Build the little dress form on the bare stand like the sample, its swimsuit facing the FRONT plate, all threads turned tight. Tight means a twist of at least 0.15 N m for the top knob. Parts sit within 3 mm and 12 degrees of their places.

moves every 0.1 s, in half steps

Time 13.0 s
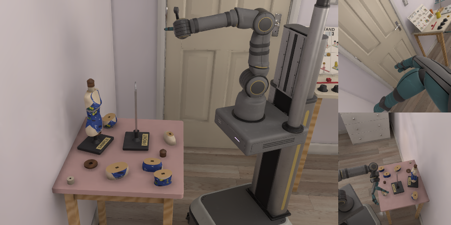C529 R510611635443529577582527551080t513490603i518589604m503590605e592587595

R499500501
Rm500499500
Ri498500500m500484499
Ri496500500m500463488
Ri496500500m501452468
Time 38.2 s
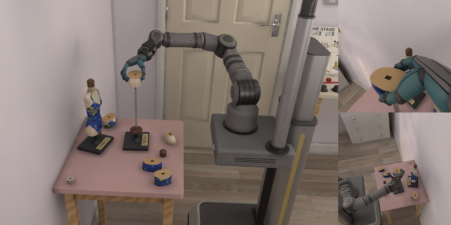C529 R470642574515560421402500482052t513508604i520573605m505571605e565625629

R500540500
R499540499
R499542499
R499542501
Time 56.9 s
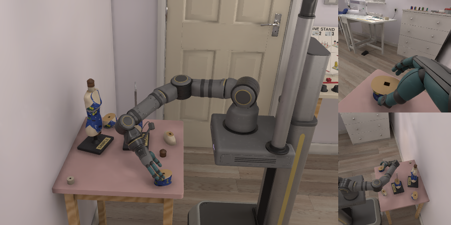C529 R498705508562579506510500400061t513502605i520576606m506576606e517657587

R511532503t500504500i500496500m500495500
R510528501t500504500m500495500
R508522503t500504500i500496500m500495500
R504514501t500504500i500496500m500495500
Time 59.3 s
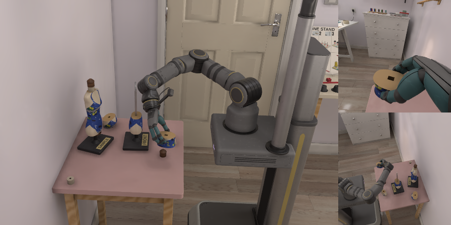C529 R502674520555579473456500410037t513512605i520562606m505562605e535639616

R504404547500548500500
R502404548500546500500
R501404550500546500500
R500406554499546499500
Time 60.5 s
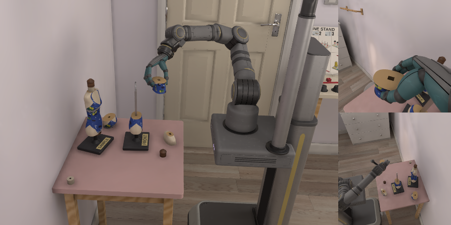C529 R493634551518579441404500471037t513512605i520562606m505562605e576615625

R429486590500548500500t500523495m500488496
R423496590500548500500
R419504588500546500500
R423510581500544500500
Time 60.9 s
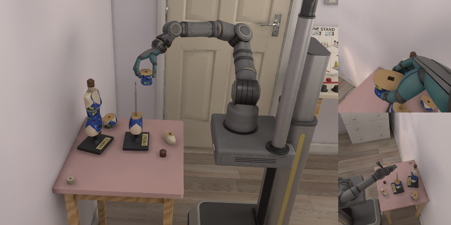C529 R480634565502578438400500497037t512512605i520561606m505562605e579611622

R432512570501538501500
R450510549501528501500
R470506529
hold
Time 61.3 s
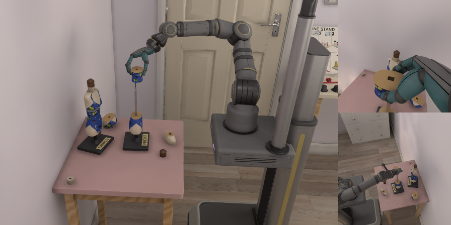C529 R471635573493579439401500512037t512512605i520561606m505562605e577608619

hold
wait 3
R499500499
R497500497
hold
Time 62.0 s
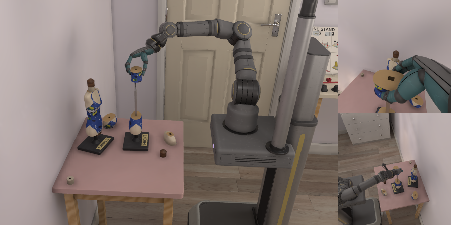C529 R471635573492579439401499512037t512512605i520561606m505562605e577608619

R499500499
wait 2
R496506501501502499500
R493514501504502499500
R493524501
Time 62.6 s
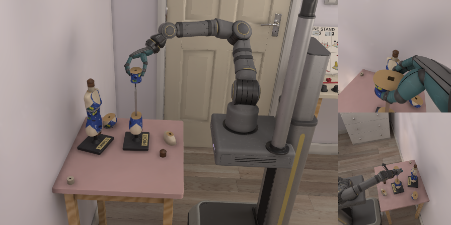C529 R470637573492580440401500513037t512512605i520561606m505562605e577607619

R496534499503502500500
R499538499
R500542500
R499542501
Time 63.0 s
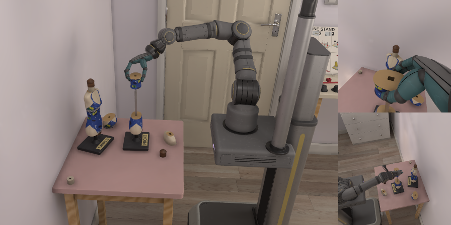C529 R470643573491580441401500514037t512512605i520561606m505562605e577607619

R499542501
R500546500
R500552500
R500572500
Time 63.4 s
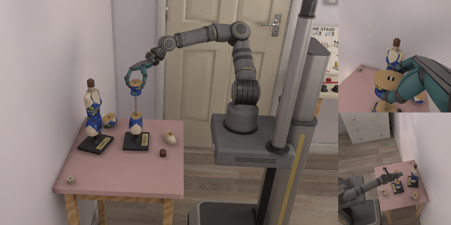C529 R470651573491580440401500514037t512512605i520561606m505562605e576608620

R499592501
R500604500e480520514
R500604500e477522514
R500590500t502523495
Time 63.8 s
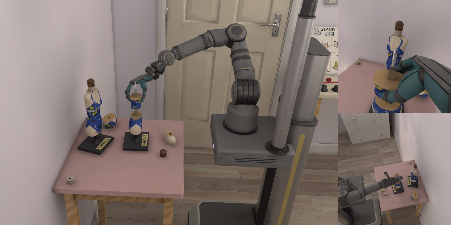C529 R470667573491580440401500514037t512512605i520561606m505562605e573611622

R500574500
R500554500
R500536500
R500520500
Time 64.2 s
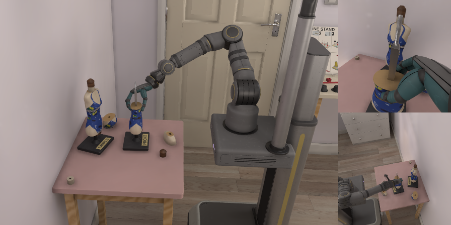C529 R470676573491580440401500514037t512512605i520561606m505562605e571613623

hold
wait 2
Rt502518497i499491498m500491497
R497500500501498499500t501506499i500497499m500497499
Rt500499500i500501500m500501500
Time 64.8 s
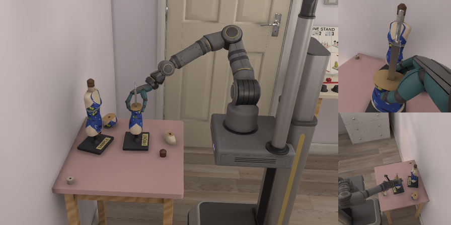C529 R470677573492580441401500513039t513511604i520562605m505562605e570613623

R499500499500498500500t500499500
R500500500500498500500t500499500i500502500m500502500
R500498503t500499500i500503500m500503500
R500488523497498500500t500495500i500508500m500507500
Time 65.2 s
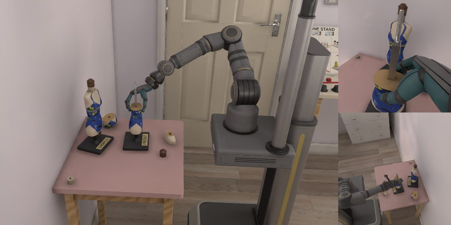C529 R470677574493580441401500512043t512509604i520565606m505565605e570614623

R500480548496496501500t500491500i500512500m500511500
R487488581493496501500t500487500i500516500m500515500
R470508606490496501500t500485499i500517499m500517500
R447532617489498500500t500488499i500511500m500515500
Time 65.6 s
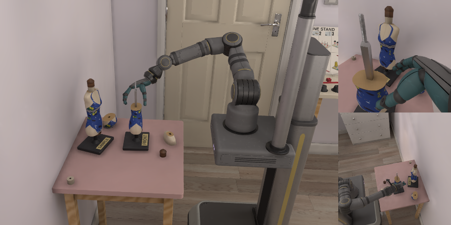C529 R468675586493578437401500510076t512494604i520583605m505582606e572623629

R430548617489498500500i500507499
R417554610490500501500i500504499e435610519
R409558604492502500500
R403564593492506500500
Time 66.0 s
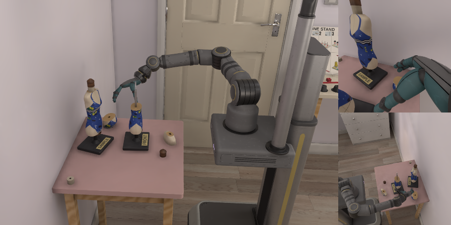C529 R454684604494574433400500510080t512490603i520589604m505589605e563641634

R403570578493510501500
R412572556493512501500
R425564535496512501500
R450544518
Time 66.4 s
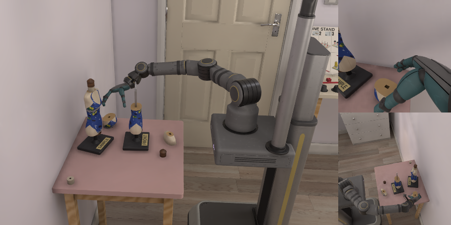C529 R440695613490570430401501515080t512489603i520589604m505589605e548653629

R473522507
R490506501501504501500
hold
hold
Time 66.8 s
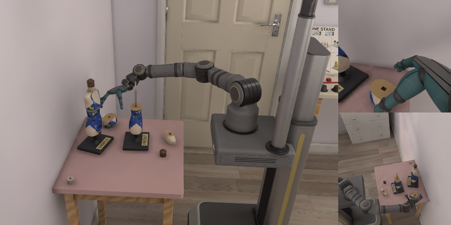C529 R438697614488571430401500517080t512489603i520589604m505589605e545655627

hold
R500518492t500508501i500492501m500496500
R497538483
R496556476m500495500
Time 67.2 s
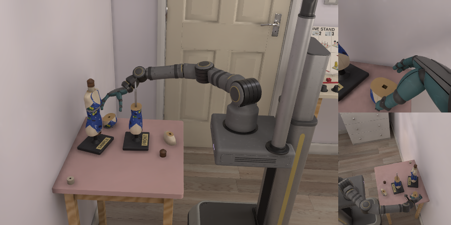C529 R438700612488571430401500517075t512496604i520582605m505586605e545656627

R495562475m500495500
R496560476t500503501i500499500m500499500
R497554477t500500501i500501500m500497500
R497538483i500501500
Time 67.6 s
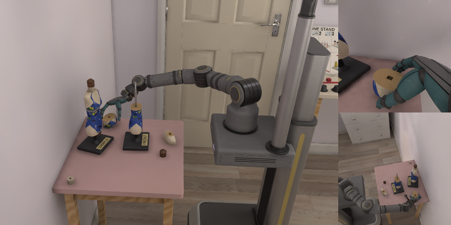C529 R437710608488571430401500517071t512498605i520581605m505582605e544661625

Rt500499500m500498500
hold
Ri500499500
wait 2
Rt500503500i500495500m500495500
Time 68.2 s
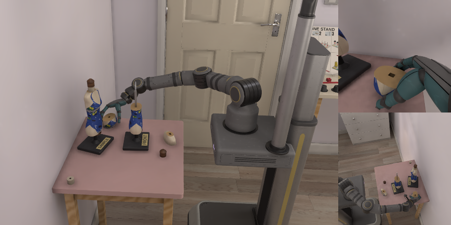C529 R437712608488571430401500517071t512497605i520581605m505581605e544662625

R500498500500498500500
Rt500503500i500495500m500495500
Rt500503500i500495500m500495500
R500500500500498500500i500495500m500495500
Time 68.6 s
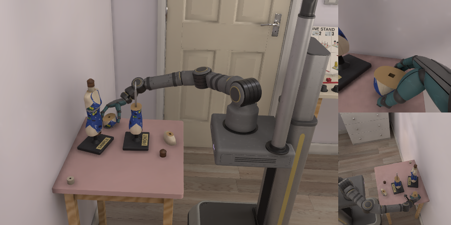C529 R437712608489571430401500516060t513501605i520574605m505575605e544662625

Rt500503500i500495500m500495500
R500500500500498500500i500495500m500495500
R500498500500498500500t500503500i500495500m500495500
Rt500498500i499500500m500495500
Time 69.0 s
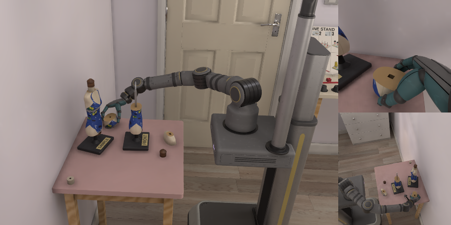C529 R437712608489571430401500515055t513502605i520570605m505569606e543662624

Ri500501500m500498500
Rt500508500i500496500m500497499
Rt501518499i500491499m500494498
Rt501525498i499488499m500491498
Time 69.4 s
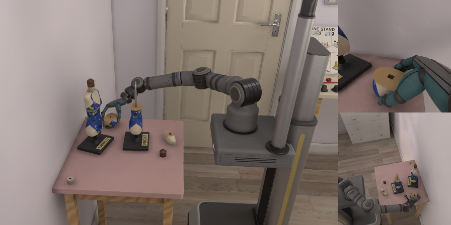C529 R437712608490571430401500515052t513504605i520569605m505568605e543662624

Rm500490498
R503488497t501523498i499488499m500488498
R509468492e517484514
R519440485e532462524
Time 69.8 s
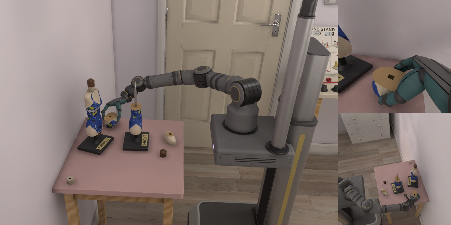C529 R438709607490571430401500515051t512504605i520568605m505567605e544661625

R528414475e542444531
R536392471
R538382465
R540376464499498499500
